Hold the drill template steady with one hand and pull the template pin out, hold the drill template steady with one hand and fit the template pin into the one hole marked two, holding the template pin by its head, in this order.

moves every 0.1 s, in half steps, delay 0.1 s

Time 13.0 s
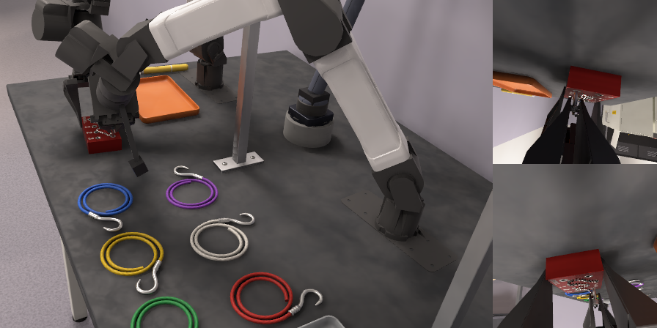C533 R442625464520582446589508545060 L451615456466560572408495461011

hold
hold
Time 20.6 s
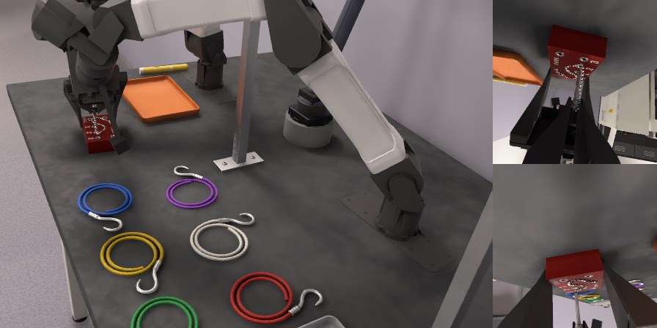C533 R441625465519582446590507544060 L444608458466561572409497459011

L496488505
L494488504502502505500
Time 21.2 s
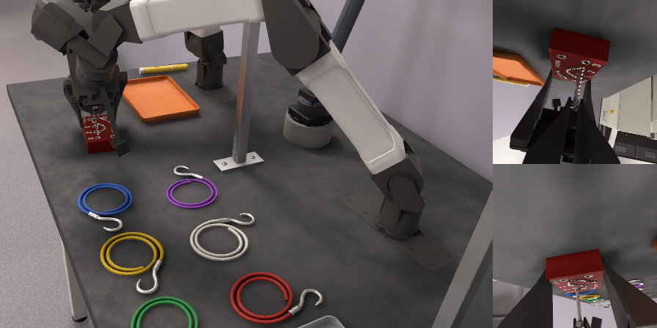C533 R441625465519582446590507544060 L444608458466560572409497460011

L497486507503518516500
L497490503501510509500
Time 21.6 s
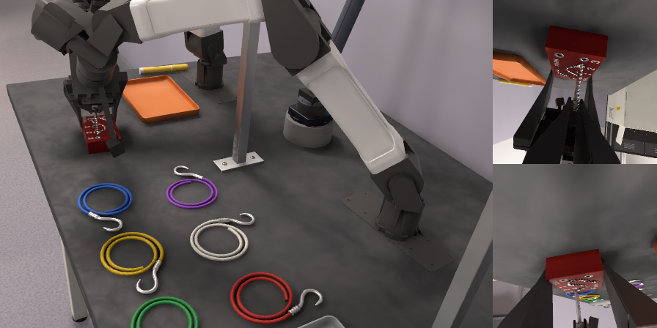C533 R441625465519582446590507544060 L443607458467559574407493464011

hold
L498508499500500500500
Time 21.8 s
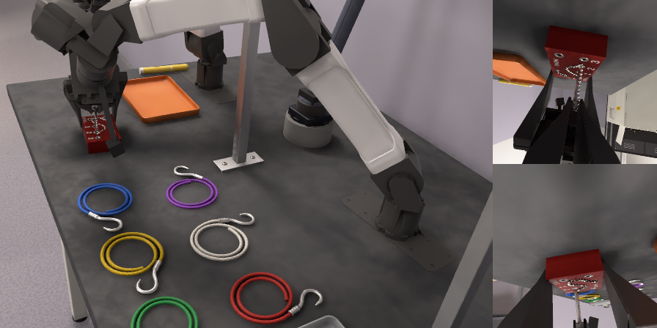C533 R441625465519582446590507544060 L443607458467559574407493464011

L498522499500500496500
L498528499
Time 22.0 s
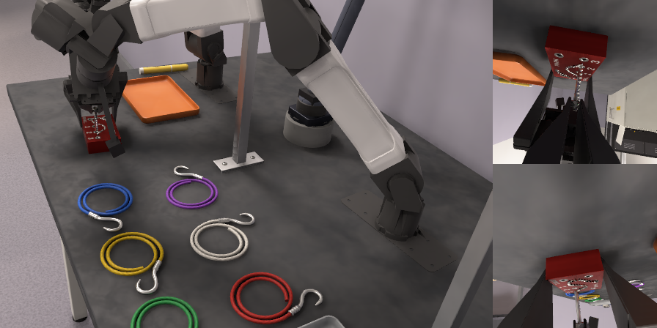C533 R441625465519582446590507544060 L443608458467559574407493464011

L498532499
L500540500498502493500
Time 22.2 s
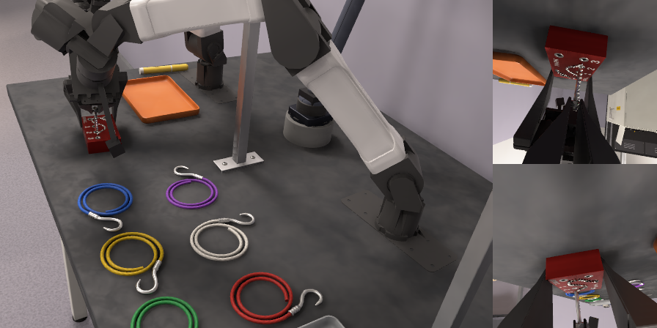C533 R441625465519582446590507544060 L443608458467559574407493464011

L501548498499502491500
L501548498
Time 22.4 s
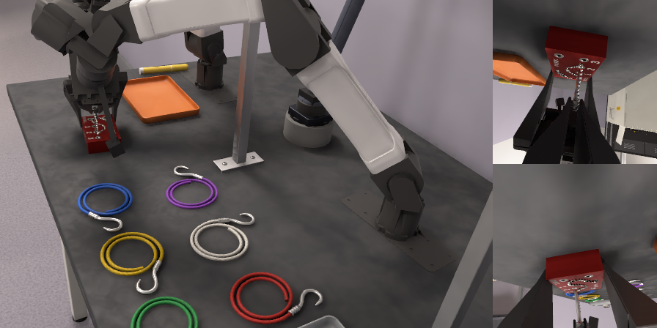C533 R441625465519582446590507544060 L443609458468559574407494464011

hold
L503540499
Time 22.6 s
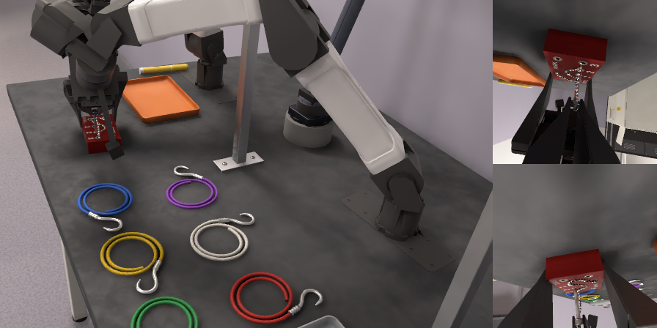C533 R441625465519582446590507544060 L443610458468559574407494464011

L503532499498500493500
hold
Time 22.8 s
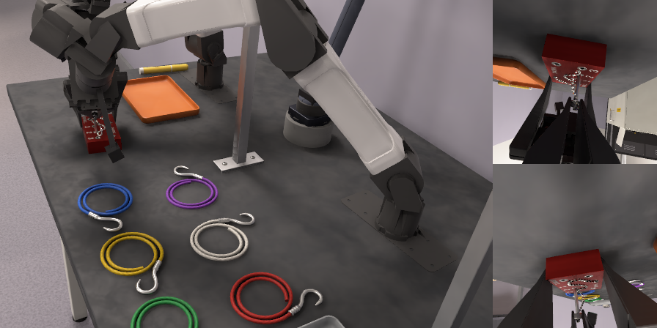C533 R441625465519582446590507544060 L443611458468559574407494465011

hold
L510534495493492489500
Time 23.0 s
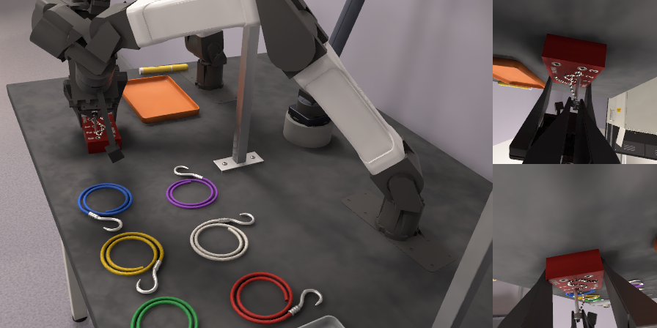C533 R441625465519582446590507544060 L443611458468559574407494465011

L516542491491486484500
L521556484488482481500
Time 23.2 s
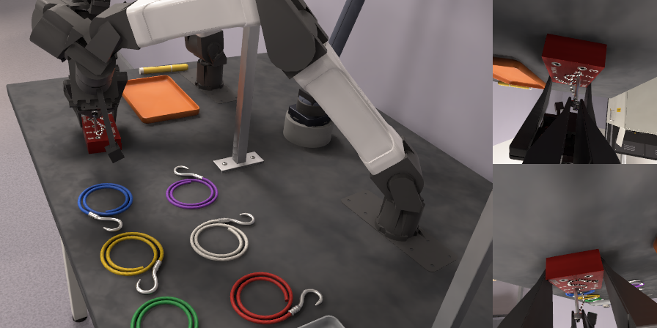C533 R441625465519582446590507544060 L443611458468560574407495464011

L527574478486480475500
L536588473483482472500
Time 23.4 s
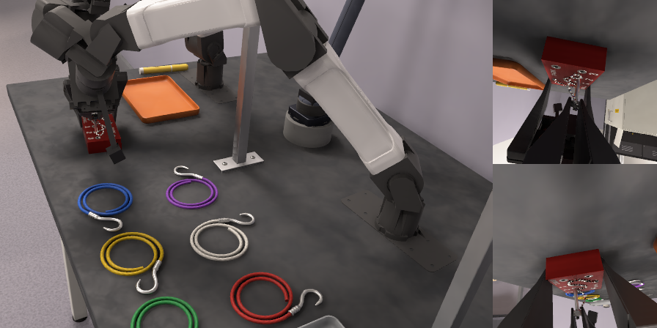C533 R441625465519582446590507544060 L443612458467560573408495462011

L545596472482482468500
L550598470481484465500
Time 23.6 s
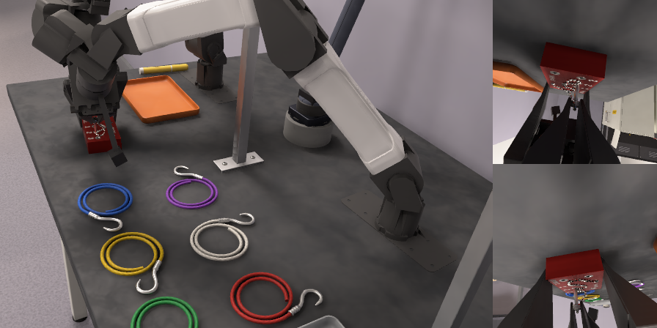C533 R441625465519582446590507544060 L443614458467561572408496461011

L555602467482486463500
L565626458480490456500
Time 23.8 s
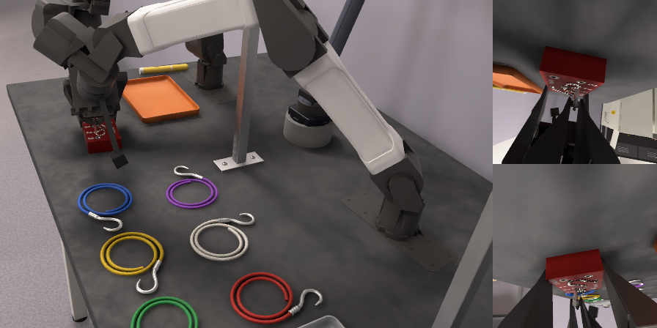C533 R441625465519582446590507544060 L443615458466561572408496460011

L577652450479494449500
L579656451477494447500
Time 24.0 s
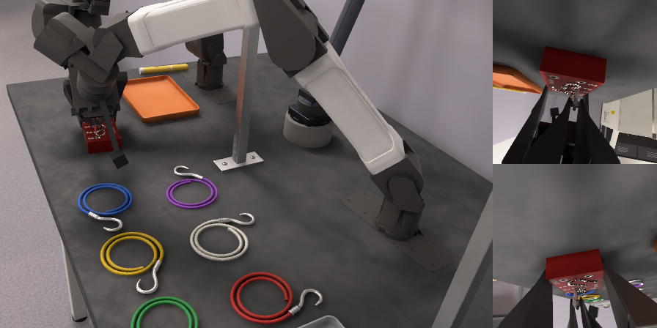C533 R441625465519582446590507544060 L443615458466561572408496460011

L580656453477496447500
hold
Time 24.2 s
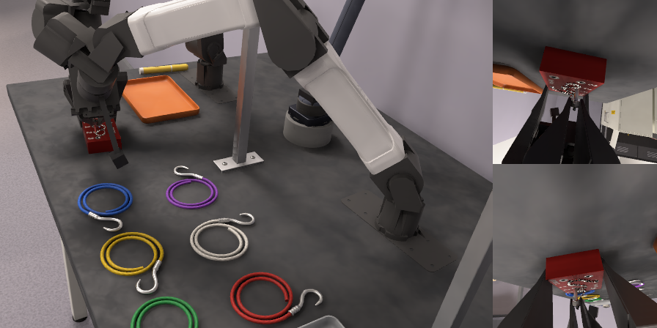C533 R441625465519582446590507544060 L443615458467561572408497461011

hold
L560618465481494459500
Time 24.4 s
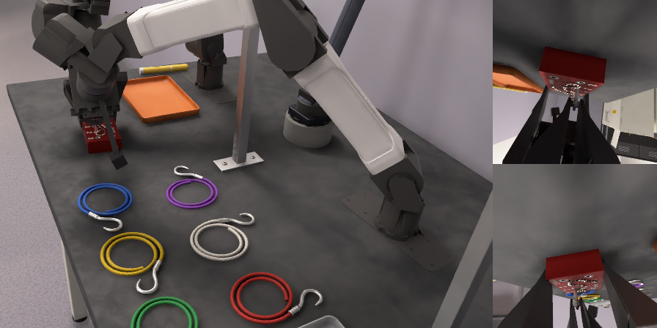C533 R442625465519582447590507544060 L444615458467560573408497461011

L541584475485496471500
L525550484492496482500
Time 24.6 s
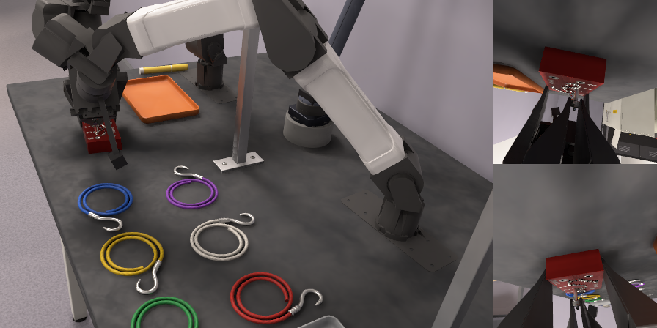C533 R442625465519582447590507544060 L443615458467560573408496461011

L509516493496498494500
L496484499500500504500
